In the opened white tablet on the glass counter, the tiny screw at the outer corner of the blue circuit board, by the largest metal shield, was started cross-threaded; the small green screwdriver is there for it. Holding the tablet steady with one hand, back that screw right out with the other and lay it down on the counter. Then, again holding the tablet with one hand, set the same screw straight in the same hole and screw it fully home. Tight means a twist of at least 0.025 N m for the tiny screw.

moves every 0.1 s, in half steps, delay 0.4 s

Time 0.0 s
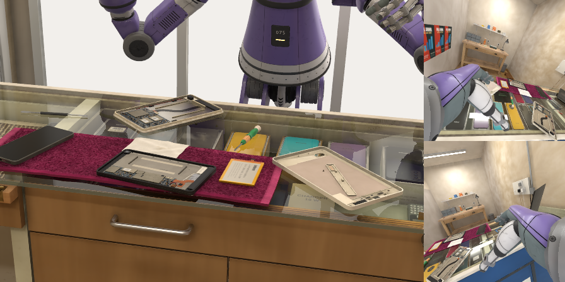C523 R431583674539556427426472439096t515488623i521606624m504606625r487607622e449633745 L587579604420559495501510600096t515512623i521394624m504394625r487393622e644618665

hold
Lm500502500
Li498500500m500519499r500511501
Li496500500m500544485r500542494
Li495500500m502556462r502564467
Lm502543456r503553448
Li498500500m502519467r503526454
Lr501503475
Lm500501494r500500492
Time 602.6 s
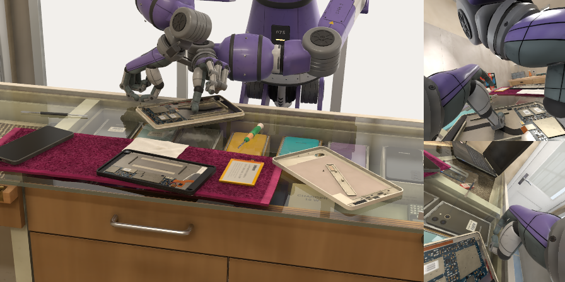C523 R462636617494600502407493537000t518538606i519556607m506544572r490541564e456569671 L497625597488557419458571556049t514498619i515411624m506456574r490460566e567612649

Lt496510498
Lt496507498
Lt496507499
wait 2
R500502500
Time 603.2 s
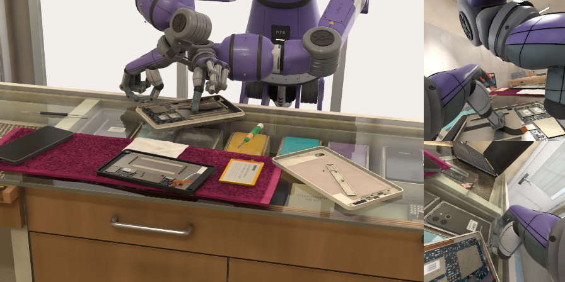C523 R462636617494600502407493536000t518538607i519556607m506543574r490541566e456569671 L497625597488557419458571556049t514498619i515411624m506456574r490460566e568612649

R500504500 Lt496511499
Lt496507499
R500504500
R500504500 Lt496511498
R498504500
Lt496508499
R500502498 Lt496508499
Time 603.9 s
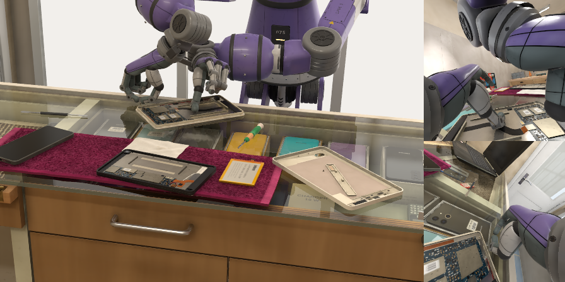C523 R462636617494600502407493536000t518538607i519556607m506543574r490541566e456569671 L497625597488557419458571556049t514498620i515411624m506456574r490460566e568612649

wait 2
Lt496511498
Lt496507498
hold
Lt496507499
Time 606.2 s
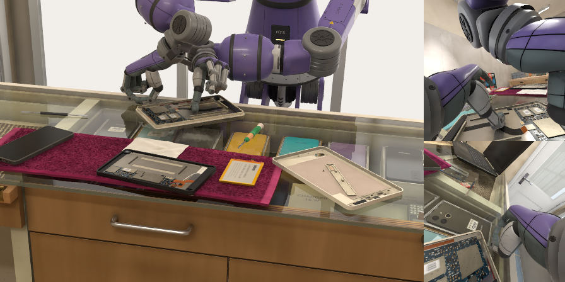C523 R462637617494600502407493536000t517541606i519552607m507544568r490541560e456569670 L497625597488557419458571556049t513498619i515411624m506456574r490460566e568612649

Lt496510498
Rm500500499r500500499 Lt496507498
Rr500500499
hold
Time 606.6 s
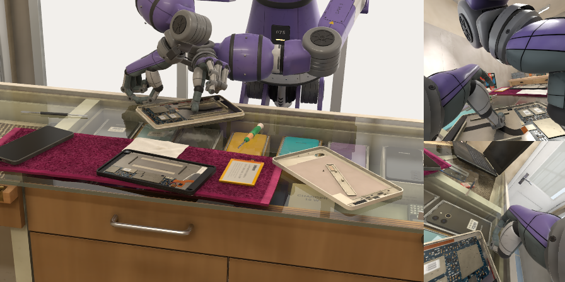C523 R462637617494600502407493536000t517541606i519552608m507544567r490542559e456569670 L497625597488557419458571556050t513498620i515411624m506456574r490460566e567612649

R500500500
R500498500 Lt495509499
R498496500 Lt495510499
R500496500i500498499 Lt496508499
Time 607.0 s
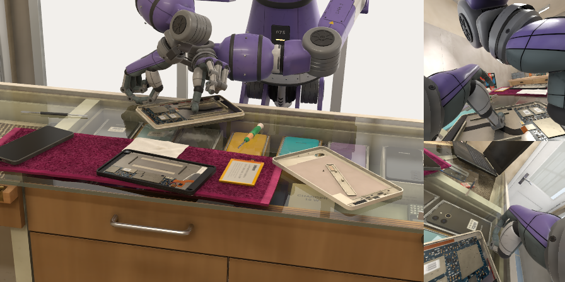C523 R462637617494600502407493536000t517541606i520552607m507544567r490542559e456569670 L497625597488557419458571556049t514498619i515411624m506456574r490460566e568612649

R500494500m500500501r500500501 Lt496508499
R500494502
R500494504
R502496506t500502499i500499499
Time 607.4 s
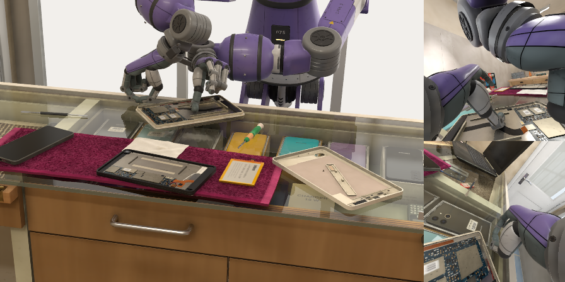C523 R461636617494600502407493537000t517541606i520552607m507544566r490542559e456569671 L497625597488557419458571556050t513498619i515411624m506456574r490460566e567612649

R502496506m500500501e500486502
Lt496511498
Lt496507499
Lt496511498
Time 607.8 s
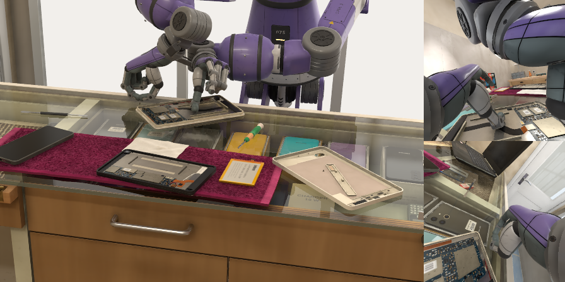C523 R462635618494600502407493536000t517541606i519552608m507544567r490542560e455569671 L497625597488557419458571556049t513498619i515411624m506456574r490460566e567612649

Lt496510499
Lt496508499
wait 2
R500500500504500498500t501501499 Lt496509498
R500500500510500498500t500500499i500500499m500500502r500499502 Lt496510498
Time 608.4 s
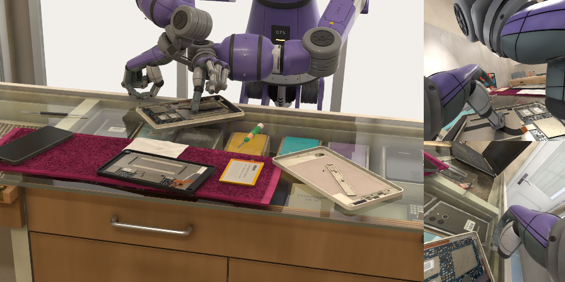C523 R462635619494600502407493536000t517541606i519553607m507544568r490542560e455567671 L497625597488557419458571556050t514498620i515411624m506456574r490460566e568613649

R500500498516500496500t500497500i500502500m500500504r500499504e520494486
R498500498522500494500t500496500i500504500m499500505r500499505
R498496496526500494500i499503501m499500505r500499504e532496480
R498498496528500494500m500500502
R498496496530500494500m500500501r500500501
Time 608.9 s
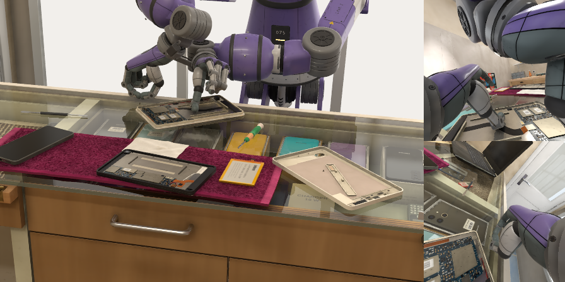C523 R462635619495600507407493536000t517541606i519553607m507543569r490541561e456567671 L497625597489557419458571556050t514498619i515411624m506456574r490460566e568613649

R498500498532500492500
R498500498530500492500 Lt495510499
R498500496524500494500e544510479
R500500498518498496500t500501501
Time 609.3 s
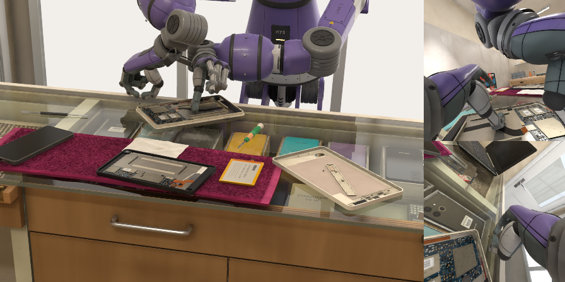C523 R462634619500597526407490535000t517537606i518557608m506543574r490540566e462567667 L497625597489557419458571556050t514498619i515411624m506456574r490460566e568612649

R500498496512498498500e532498488
Rt500501500
R498498498
hold
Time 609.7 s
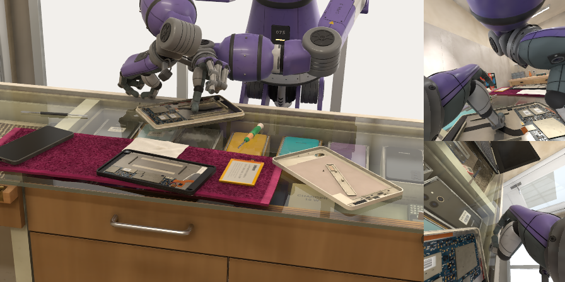C523 R462633620505590544406489533000t517537606i518557608m506543574r490540566e471571662 L497625597489557419458571556050t513498620i515411624m506456574r490460566e568612649

hold
hold
hold
hold
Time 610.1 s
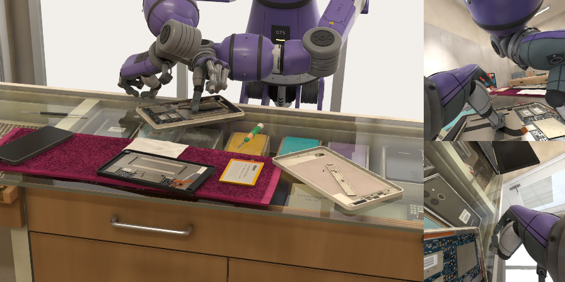C523 R462633620505588548406488532000t517538606i518557608m506543574r490540566e475571660 L497625597488557419458571556050t513498620i515411624m506456574r490460566e568613649

R500502500498500500500
R500502500494500500500
R498502498488500502500
R498502498484500504500
R500504498478500506500 Lt495510498
R502504498476500506500
R500504500474502506500
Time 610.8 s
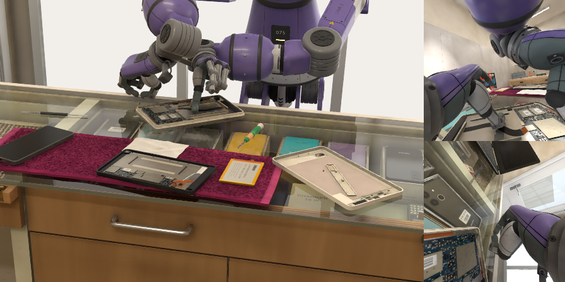C523 R462633620505589546406489532000t517538606i518557608m506543574r490540566e473570660 L497625597488557419458571556050t513498620i515411624m506456574r490460566e568613649

R498504498474502506500
R498506498474500506500
R500506498474500506500e476480518
R500504500476500506500
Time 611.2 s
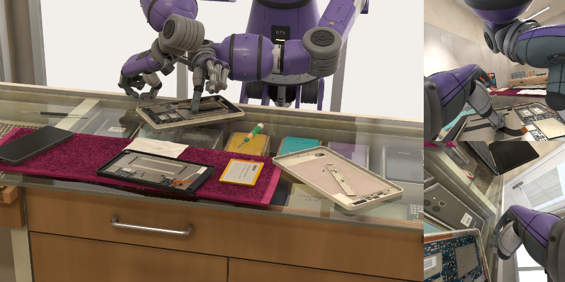C523 R462634619501595532406490533000t517538606i518557608m506543574r490540566e468566664 L497625597488557419458571556050t513498620i515411624m506456574r490460566e568613649

R498502498480500504500
R498504500488500502500
R500504498492500502500
R500504498
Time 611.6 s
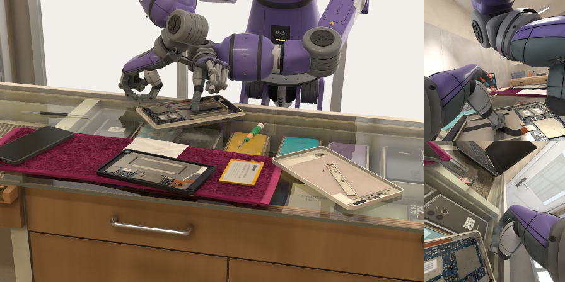C523 R461635618497599514407492535000t517538606i518557608m506543574r490540566e462562667 L497625597488557419458571556050t513498620i515411624m506456574r490460566e568612649

hold
R498502500500500500500
hold
hold
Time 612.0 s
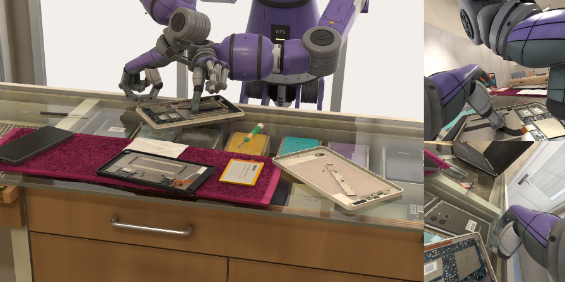C523 R461636618494600503407493536000t517538606i518557608m506543574r490540566e460560670 L497625597488557419458571556050t513498620i515411624m506456574r490460566e568612649

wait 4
R500502498
R502504498
R502506498
R500506500
hold
R498504500
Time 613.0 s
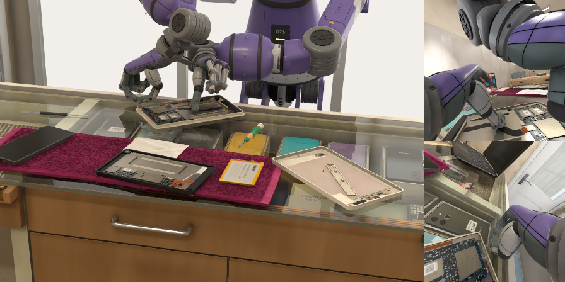C523 R461636618494600502407493536000t517538606i518557608m506543574r490540566e460561670 L497625597488557419458571556050t513498620i515411624m506456574r490460566e567612649

hold
hold
hold
hold
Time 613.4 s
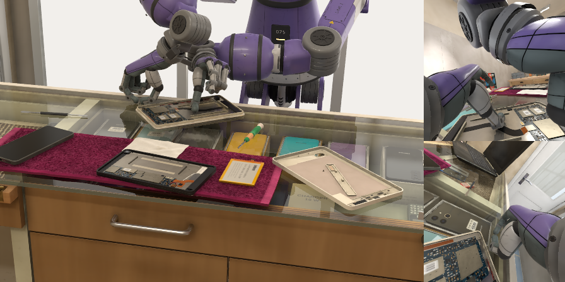C523 R461637618494600502407493536000t517538606i518557608m506543574r490540566e460561669 L497625597488557419458571556050t513498620i515411624m506456574r490460566e567612649

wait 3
Rt500504500i501495500
hold
Rt500504500
Rt500500499i500499499
Rt500502498i500497498m500500498r500500498
Rm500500497r500500497
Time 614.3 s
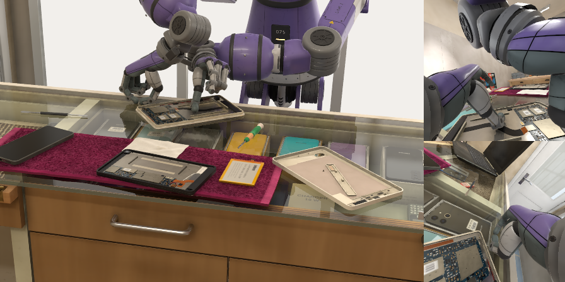C523 R461637618494600502407493536000t517540606i519555608m506543574r490540566e460561669 L497625597488557419458571556050t513498620i515411624m506456574r490460566e567612649

Rt501503499m500500497
Rt501502499m500500497r500500497
Rm500500497
Rr500501498
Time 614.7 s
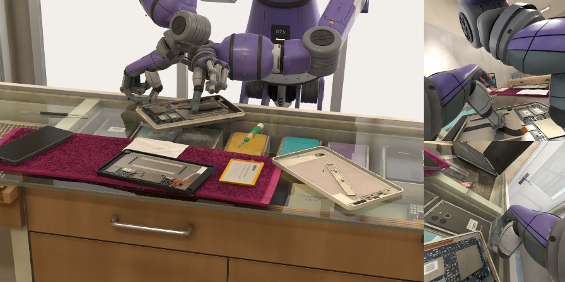C523 R461637618494600502407493536000t517541606i519553608m506543573r490540565e460561669 L497625597488557419458571556050t513498620i515411624m506456574r490460566e567612649

hold
hold
hold
hold
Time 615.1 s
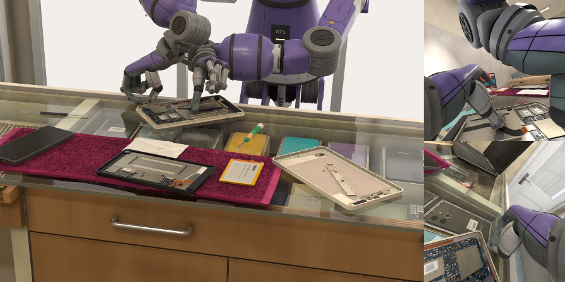C523 R461637618494600502407493536000t518541606i519553608m506543569r490540562e460561669 L497625597488557419458571556050t513498620i515411624m506456574r490460566e567612649

R500500498
R500498498
R500496500
R500496500
R500496500
R500494500
R500494502
R500494504
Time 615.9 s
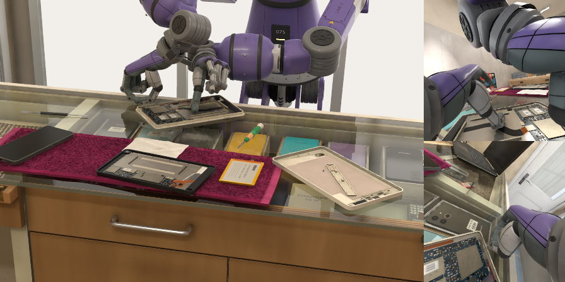C523 R461637618494600502407493536000t518541606i519553608m506543568r490541561e460561669 L497625597488557419458571556050t513498620i515411624m506456574r490460566e567612649

R502496506
R502496506
hold
hold
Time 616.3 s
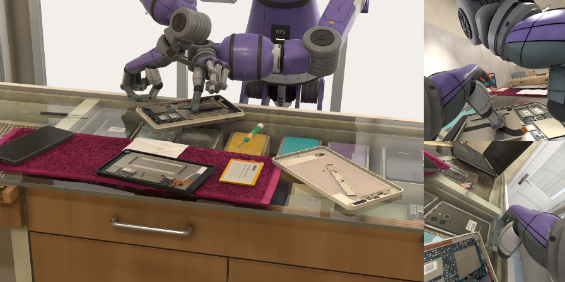C523 R461636618494600502407493536000t518541606i519553608m506543568r490541561e459560670 L497625597488557419458571556050t513498620i515411624m506456574r490460566e567612649

hold
hold
hold
hold
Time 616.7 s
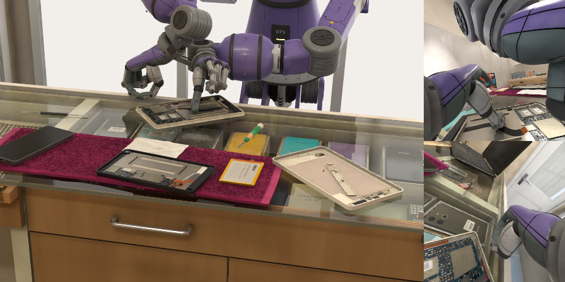C523 R462635619494600502407493536000t518541606i519553608m506543568r490541561e459559671 L497625597488557419458571556050t513498620i515411624m506456574r490460566e567612649

hold
R500496498
R500488498
R504478498
R508470498e508478502
R512462496
R518458496
R522456494
R522458494
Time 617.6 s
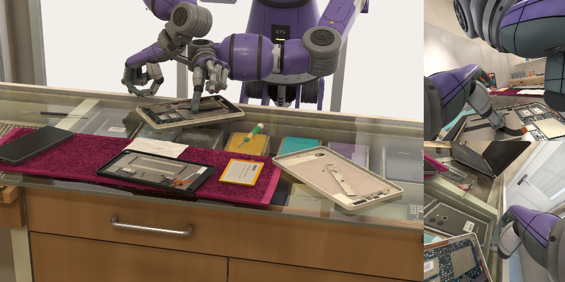C523 R462632619494600502407493536000t518541606i519553608m506543568r490541561e459558671 L497625597488557419458571556050t513498620i515411624m506456574r490460566e567612649

R520460494
R520466496
R514476496
R510482496
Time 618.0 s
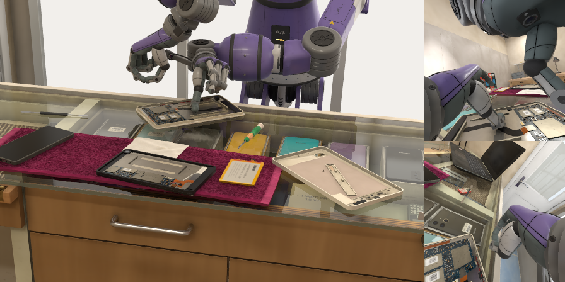C523 R466624618494600502407493536000t518541606i519553608m506543568r490541561e461554671 L497625597488557419458571556050t513498620i515411624m506456574r490460566e567612649

hold
hold
hold
hold
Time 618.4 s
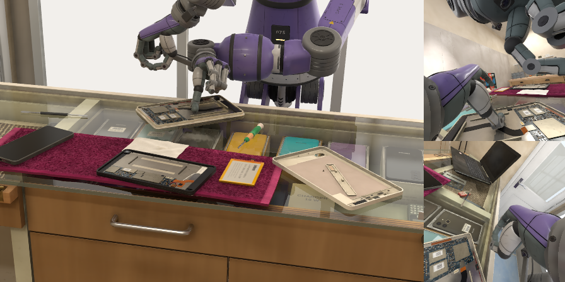C523 R470616618494600502407493536000t518541606i519553608m506543568r490541561e463550671 L497625597488557419458571556050t513498620i515411624m506456574r490460566e567612649

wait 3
R500500500500492500500
R500500500500482500500
R498500498500474500500
R498502498500470500500e488484516
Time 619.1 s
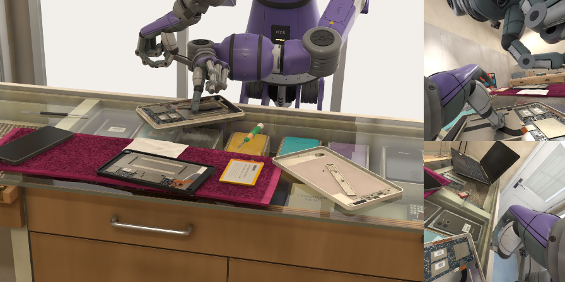C523 R470615617494600502407493536000t518541606i519553608m506543568r490541561e464550671 L497625597488557419458571556050t513498620i515411624m506456574r490460566e567612649

R500500498500468500500
R500500500500466500500
R498500500500464500500
R498500500500464500500
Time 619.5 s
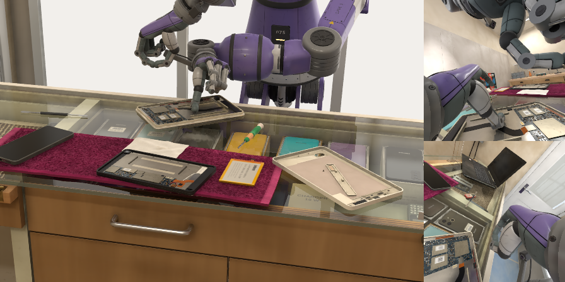C523 R470615617493600502403493523000t518541606i519553608m506543568r490541561e462549672 L497625597488557419458571556050t513498620i515411624m506456574r490460566e567612649

R498500498500466500500
R500502498500468500500
R500500498500472500500
R498500500500480498500
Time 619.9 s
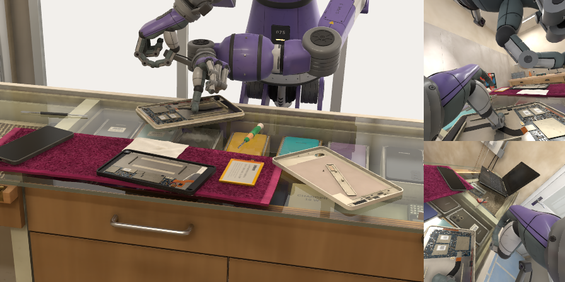C523 R470615617493600500400493498000t518541606i519553608m506543568r490541561e458547676 L497625597488557419458571556050t513498620i515411624m506456574r490460566e567612649

R498500500500488498500
hold
R500502498
hold
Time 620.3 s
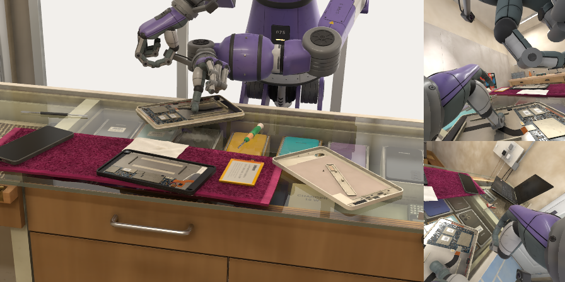C523 R470615617493600498403493476000t518540606i519552608m506543568r490541561e454546680 L497625597488557419458571556050t513498620i515411624m506456574r490460566e568612649

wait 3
R500500500500492500500
R500500500500482500500
R500500498500474500500e476516516
R498500498500470500500e468524520
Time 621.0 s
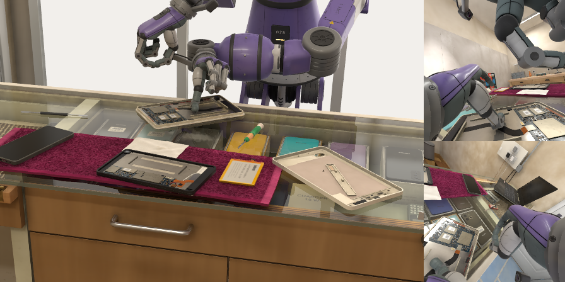C523 R470615617494600498404494473000t518540606i519552608m506543568r490541561e453546681 L497625597488557419458571556050t513498620i515411624m506456574r490460566e567612649

R498502500500468500500
R498500498500464500500
R500502498500462500500
R500500498500462500500
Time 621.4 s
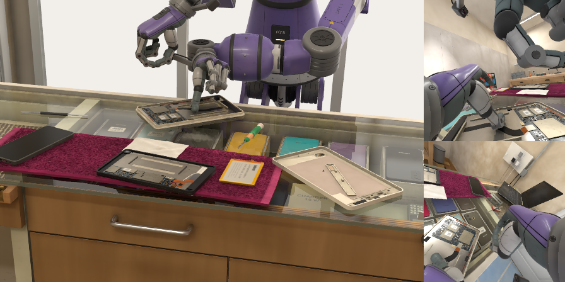C523 R470615617494600497407493463000t518540606i519552608m506543568r490541561e450547684 L497625597488557419458571556050t513498620i515411624m506456574r490460566e567613649

R498500500500462500500e470518532
R498500500500464500500e468526532
R498502500500466500500
R498502498498470498500
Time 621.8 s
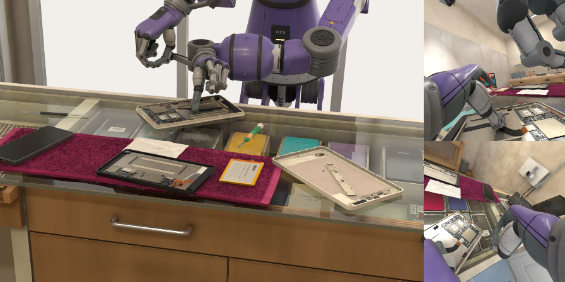C523 R470615617495600496420493441000t518540606i519552608m506543568r490541561e444550689 L497625597488557419458571556050t513498620i515411624m506456574r490460566e568612649

R500502498500474498500
R500500498500478500500
R500500498500486500500
hold
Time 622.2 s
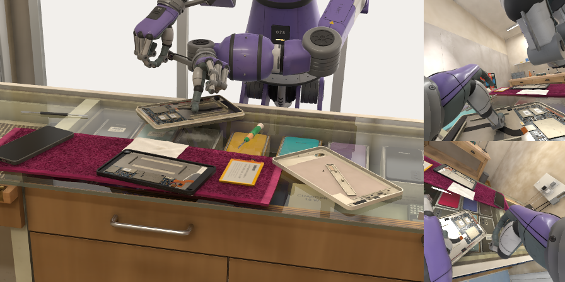C523 R470615617495600495438493422000t518540606i519552608m506543568r490541561e438554695 L497625597488557419458571556050t513498620i515411624m506456574r490460566e568612649

hold
hold
hold
hold
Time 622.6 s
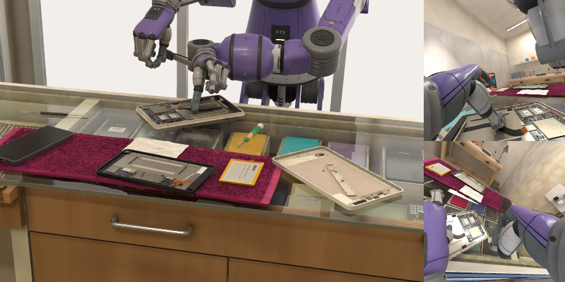C523 R470615617496600494451493413000t518540606i519552608m506543568r490541561e435556699 L497625597488557419458571556050t513498620i515411624m506456574r490460566e568612649

hold
R500500498500492500500
R500500498500484500500
R500500500500478500500
R498502500500474500500
R498502498500470500500
